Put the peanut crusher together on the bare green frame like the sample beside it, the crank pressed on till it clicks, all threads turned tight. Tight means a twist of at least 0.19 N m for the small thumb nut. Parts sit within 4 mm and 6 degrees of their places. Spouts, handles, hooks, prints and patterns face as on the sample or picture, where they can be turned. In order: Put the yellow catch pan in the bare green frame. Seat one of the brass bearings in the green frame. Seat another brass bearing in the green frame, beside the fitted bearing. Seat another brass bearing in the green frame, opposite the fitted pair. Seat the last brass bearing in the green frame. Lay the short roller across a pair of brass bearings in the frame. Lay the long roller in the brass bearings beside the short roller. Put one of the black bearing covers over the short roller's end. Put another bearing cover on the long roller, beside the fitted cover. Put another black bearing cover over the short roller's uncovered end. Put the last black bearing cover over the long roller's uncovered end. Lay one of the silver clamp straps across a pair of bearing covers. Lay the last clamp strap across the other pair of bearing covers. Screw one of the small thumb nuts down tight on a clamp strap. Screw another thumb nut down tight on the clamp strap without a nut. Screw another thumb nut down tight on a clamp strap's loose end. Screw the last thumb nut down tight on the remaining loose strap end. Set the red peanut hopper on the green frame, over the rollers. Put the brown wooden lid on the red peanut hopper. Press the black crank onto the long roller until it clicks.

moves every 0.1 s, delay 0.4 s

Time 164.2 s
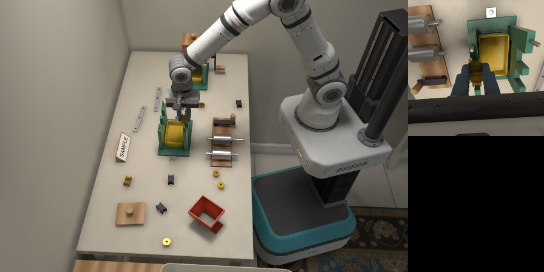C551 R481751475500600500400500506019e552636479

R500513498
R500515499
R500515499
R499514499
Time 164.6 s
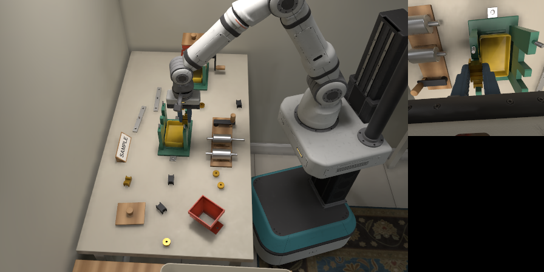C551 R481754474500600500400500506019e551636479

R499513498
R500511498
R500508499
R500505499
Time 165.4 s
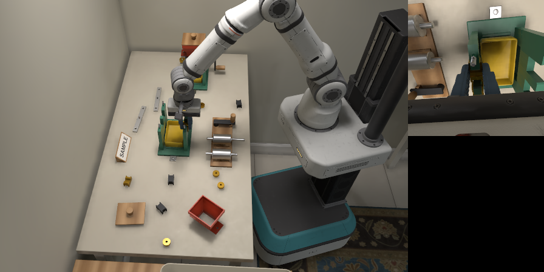C551 R481762474500600500400500506019e547639479

R499501499500500500500
hold
R500502499500500500511
hold
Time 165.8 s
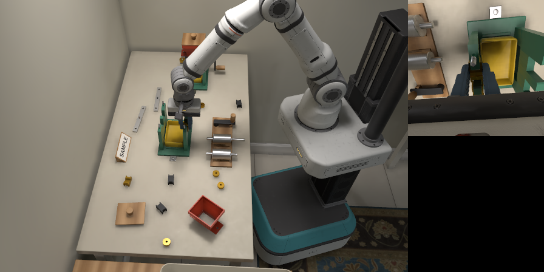C551 R481762474500600500400500506019e547639479

hold
hold
R499501498
R499497498
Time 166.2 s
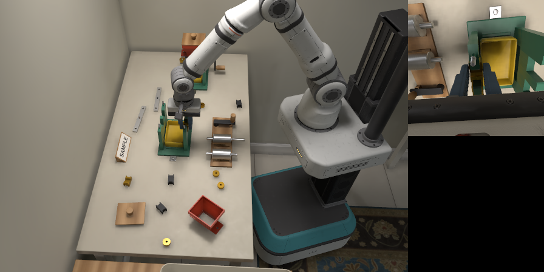C551 R481762475500600500400500506030e547639479

R499491498500500500508
R499481499
R499473498
R493469493
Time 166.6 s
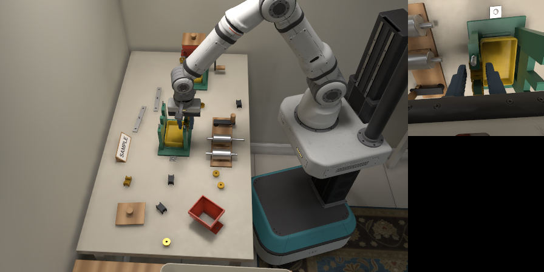C551 R481761475500600500400500506030e547639479

R485470486
R472480476500501499500
R460493465501502499500
R454505459
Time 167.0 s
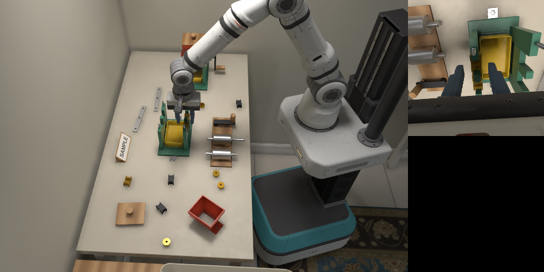C551 R480750474500600500400500506038e553635479

R453512458500502500500
R454518460
R455523462500502501500
R457528462500502501500
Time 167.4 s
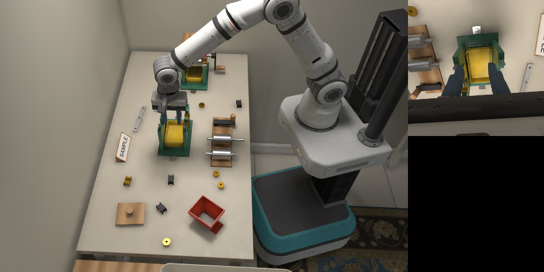C551 R465744461501600500400501508038e544642473

R457532462
R460537465499502500500
R465540470
R474538477500501501500
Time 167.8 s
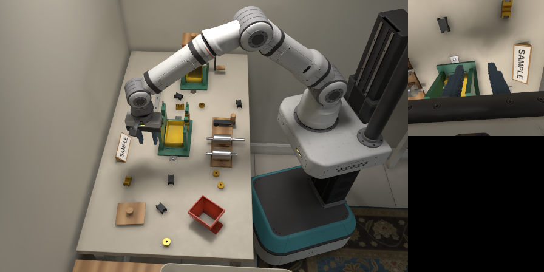C551 R446753444501600500401501511038e528659464

R483532485500501501500
R491523492
R496515496
R498509498
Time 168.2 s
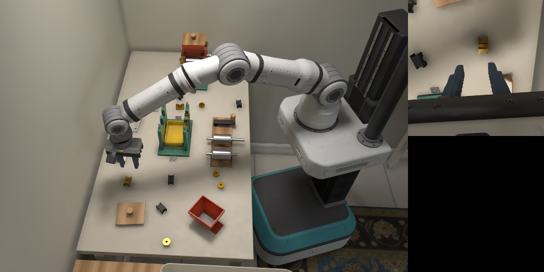C551 R432768432501600500401501512038e516682456

hold
R499504499
hold
hold
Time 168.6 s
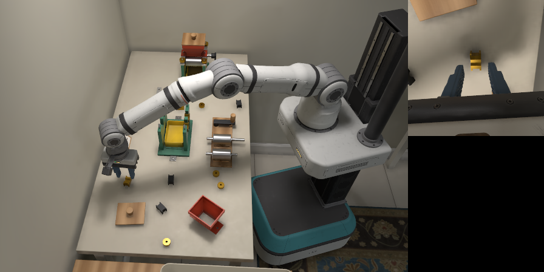C551 R430774430501600500401501513038e513689455

hold
hold
hold
R500501499
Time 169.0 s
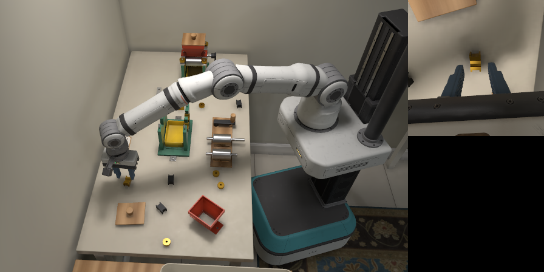C551 R429775430500600500401500513038e513689455

R501501500
hold
hold
hold
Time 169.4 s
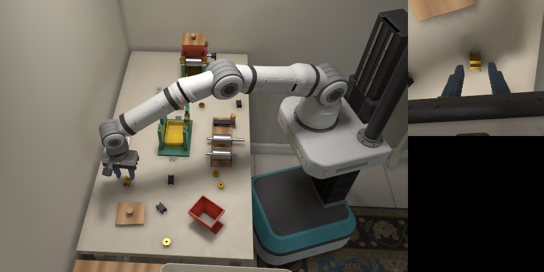C551 R430775430500600500401500513038e513689455

R499507497500502500500
R499512497500503500500
R499517497501503500500
R499518498501502500500
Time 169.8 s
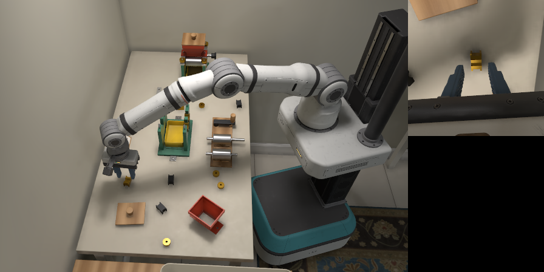C551 R430774430500600500401500513038e514688455

R499516498
R499513499500501500500
hold
R499504499
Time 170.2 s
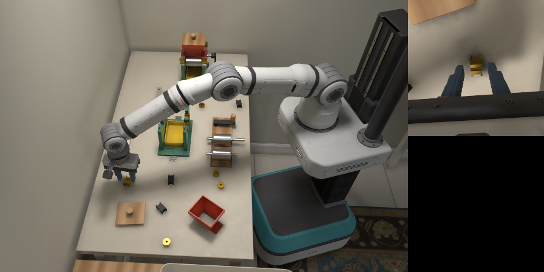C551 R430780429500600500401500517038e513692455

hold
R500502499500500500475
hold
hold
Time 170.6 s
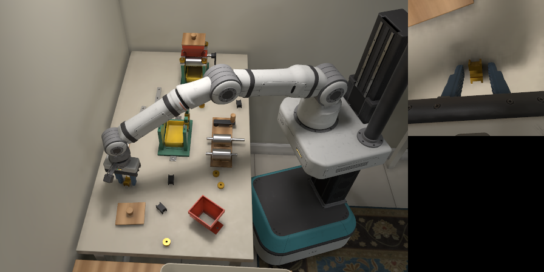C551 R430783429500600500402500518038e512694454

hold
hold
hold
hold
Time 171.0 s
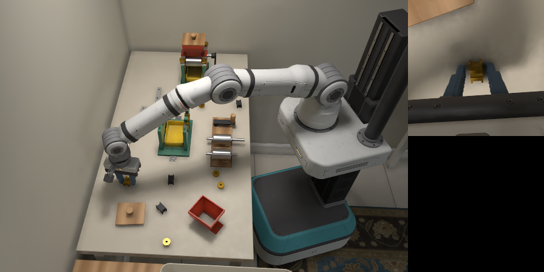C551 R430783429500600500402500518025e512693454

R499502499500500500492
hold
hold
hold
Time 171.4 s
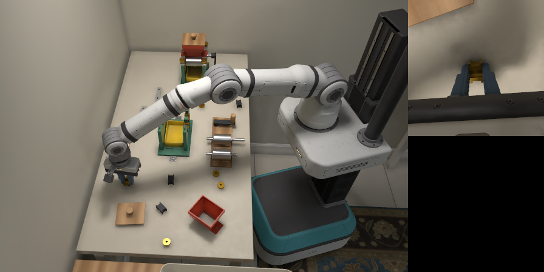C551 R430783429500600500402500518019e512693454

hold
R499496499
R500487500500499500500
R503474505
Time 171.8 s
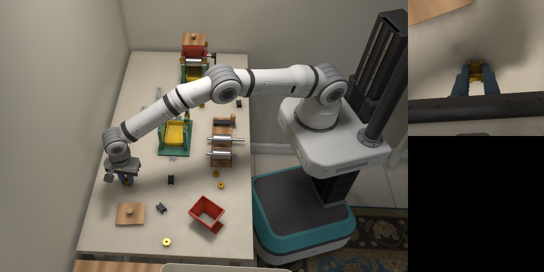C551 R430783429500600500402500518019e512693455

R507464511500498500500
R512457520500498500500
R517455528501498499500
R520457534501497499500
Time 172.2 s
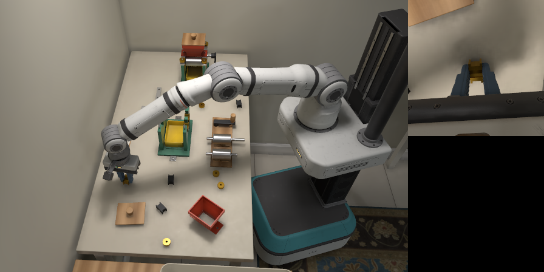C551 R430777430500600500401500517019e514688455

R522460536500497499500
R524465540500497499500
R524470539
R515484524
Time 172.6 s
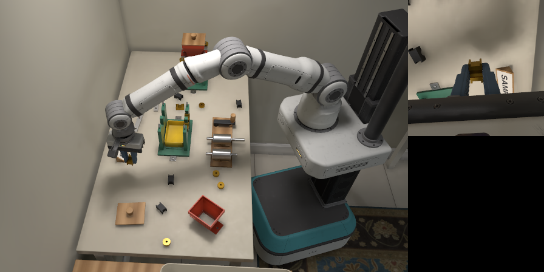C551 R437758442500600500401500513019e521669462

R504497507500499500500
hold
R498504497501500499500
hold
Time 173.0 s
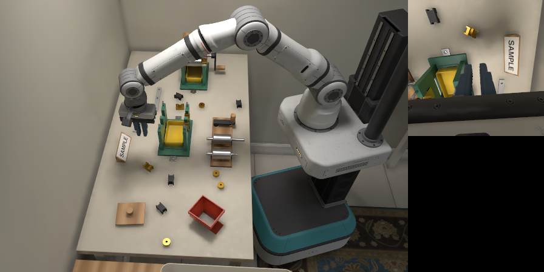C551 R447745457500600499401500510011e531654471

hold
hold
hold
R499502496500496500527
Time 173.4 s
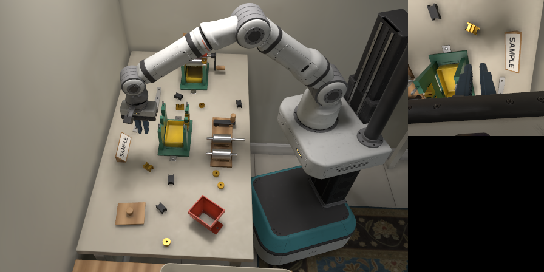C551 R446746457500600500401500510011e531654471

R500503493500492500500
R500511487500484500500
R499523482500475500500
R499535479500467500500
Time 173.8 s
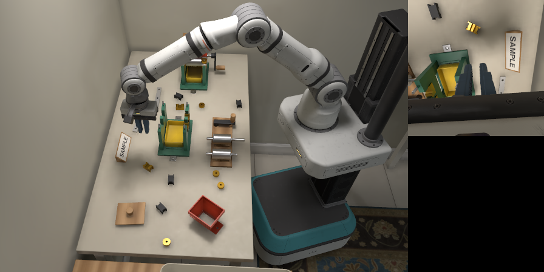C551 R447745457500600500400500508011e531654471

R499542480500461500500
R499544483500460500500
R499542488500463500500
R500534492499470500500
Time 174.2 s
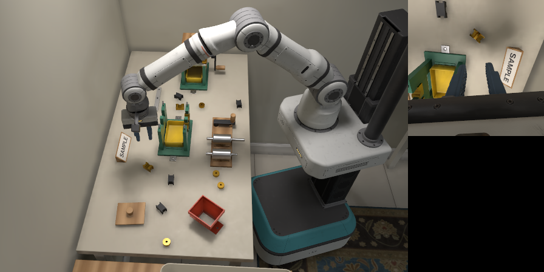C551 R447756449500600500406500467038e529658467

R500525495499478500500
R499515498500487500500
R499509499500493500500
R499505499500497501500
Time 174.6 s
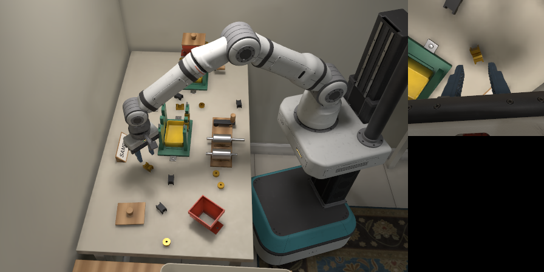C551 R447770445501600500430500428038e523666463

R500504499
R500502498500499500500
hold
R499502499
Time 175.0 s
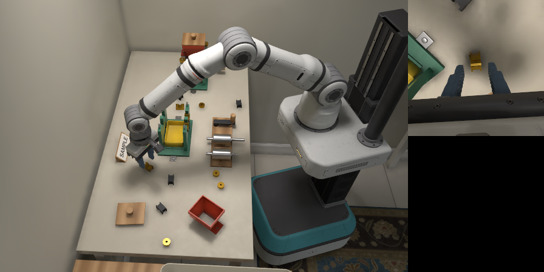C551 R446775445500600500441500419038e522667463

hold
hold
R499506499
R500512499501501500500
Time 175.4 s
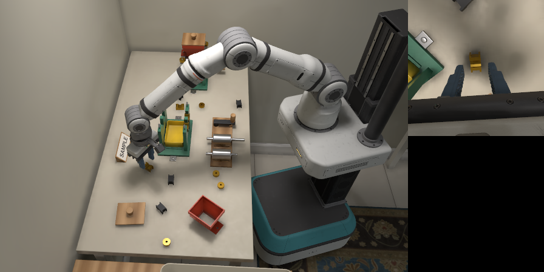C551 R447775444500600500442500419038e522667463

R500516500
R500517499
R500516499
R500513499
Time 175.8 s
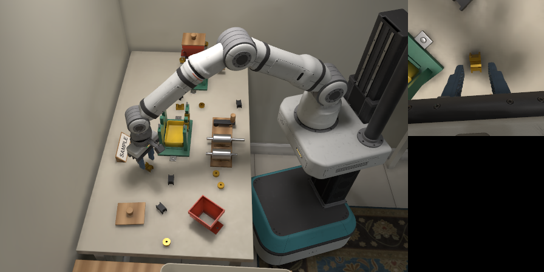C551 R447777445500600500441500419038e521669462

R499508499
hold
hold
R499501499500500500475
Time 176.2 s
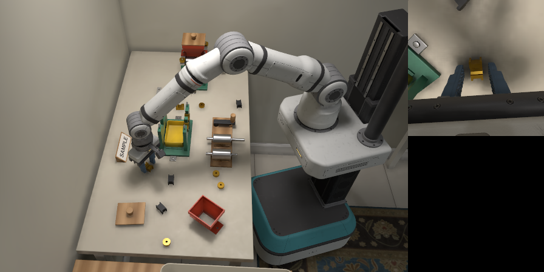C551 R447783445500600501441500419038e520671462

hold
hold
R500502499
hold
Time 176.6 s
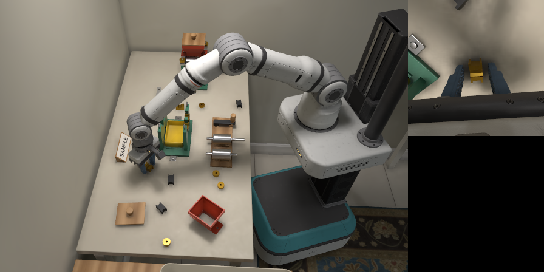C551 R447783445500600500441500419038e520672462

hold
R500502499500500499492
hold
R499502499
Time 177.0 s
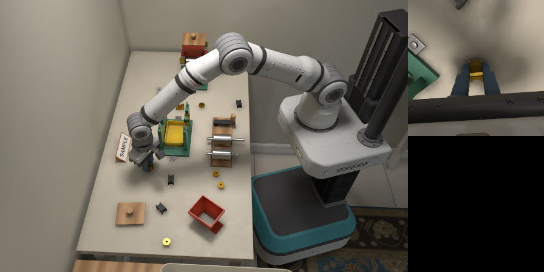C551 R447783445500600500441500419019e520672462

hold
hold
hold
hold
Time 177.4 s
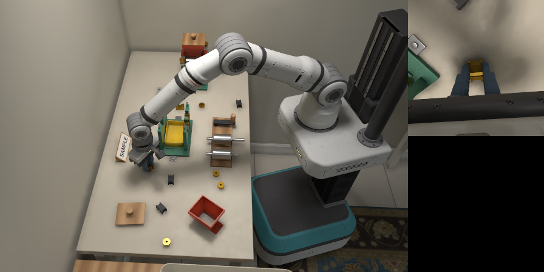C551 R447783445500600500441500419019e520672462

R499496499500502500500
R499488499500505500500
R500475500501510500500
R501464502501515500500
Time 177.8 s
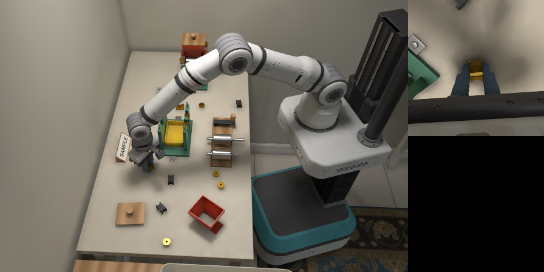C551 R447783445500600500441500419019e519672462

R503453508500521500500
R505447514500525500500
R508447522500526500500
R511452529501526500500
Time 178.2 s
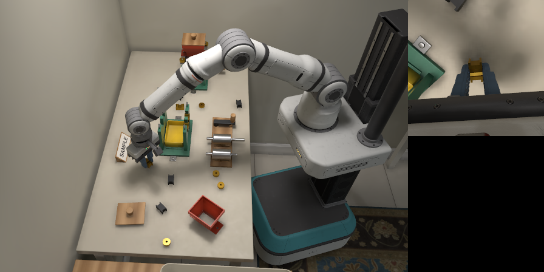C551 R447773445500600501430501428019e523666463

R514461538501526499500
R516472543500526499500
R516490542500523500500
R513507536501519500500
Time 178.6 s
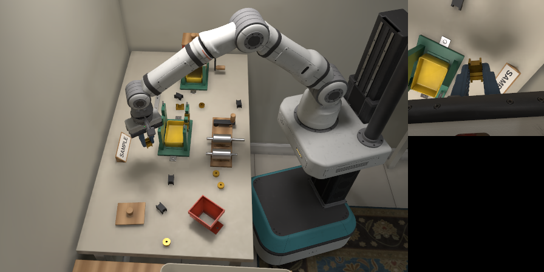C551 R451748457499600500407500464019e533653470

R508518522501515499500
R503521510501511499500
R500518502501507500500
R500511501500504500500
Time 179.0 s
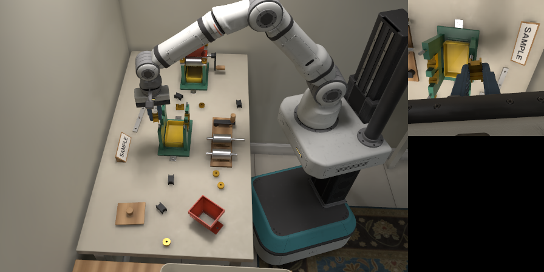C551 R458744473500600500400500493019e540645478

R501505501500502500500
hold
hold
R498503497500500500500
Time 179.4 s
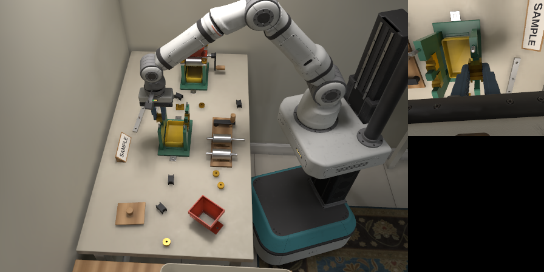C551 R458751476500600500400500505019e538646480

hold
hold
hold
hold
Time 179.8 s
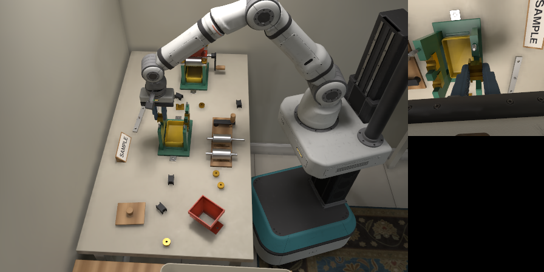C551 R458751476500600500400500506019e538646479

R499501499
R499501498
hold
hold
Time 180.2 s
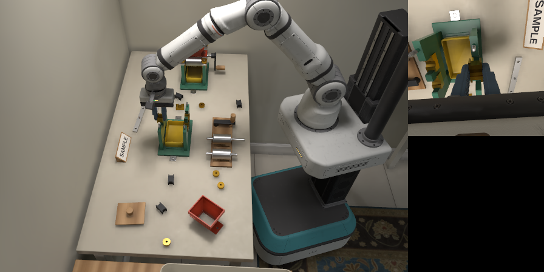C551 R459751476500600500400500506019e538646480

hold
hold
R500504500
R500508500
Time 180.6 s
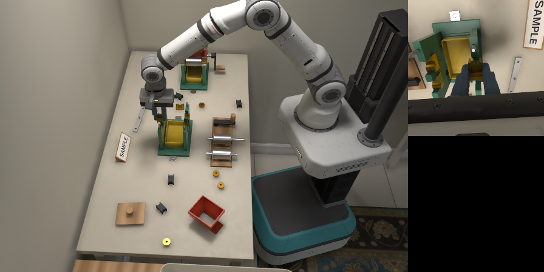C551 R459751476500600500400500505019e538646480

R500511500
R500513499
R500514499
R500518501
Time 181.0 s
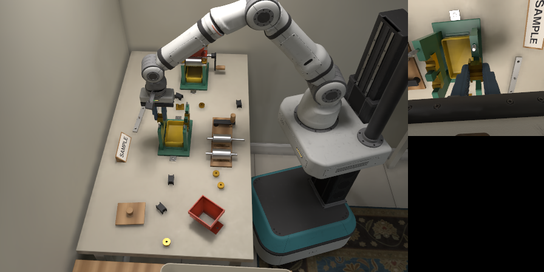C551 R459752477500600500400500506019e538646480

R499517501
R500514501
R500510501
R499508501
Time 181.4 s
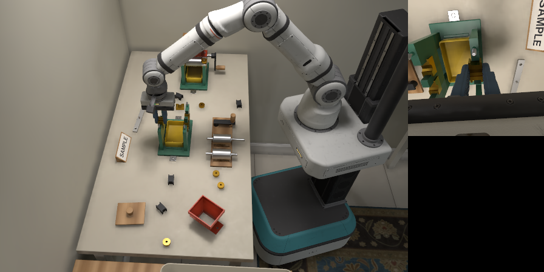C551 R459757476500600500400500505019e536648480

R499506501
hold
hold
R500501499500500500500
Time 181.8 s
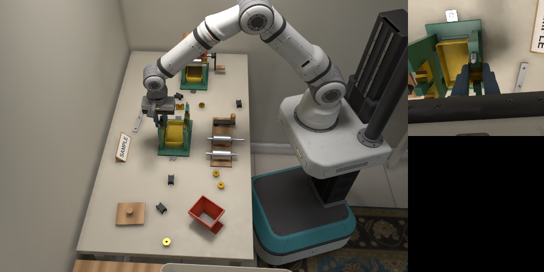C551 R459761476500600500400500505019e534650480

hold
hold
hold
R499502499500500500511
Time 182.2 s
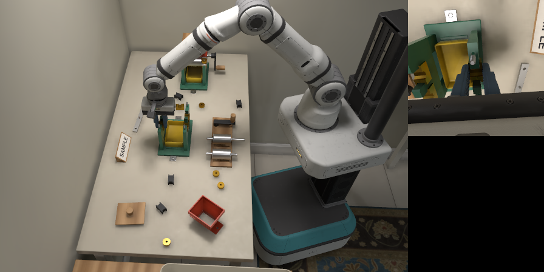C551 R459762476500600500400500505019e534650480

hold
hold
hold
R499501499
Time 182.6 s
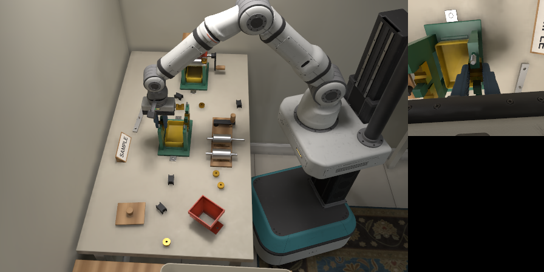C551 R459762476500600499400500505019e534650480

R499496499501500500500
R499489500501501500508
R500480500
R500472500500503500500
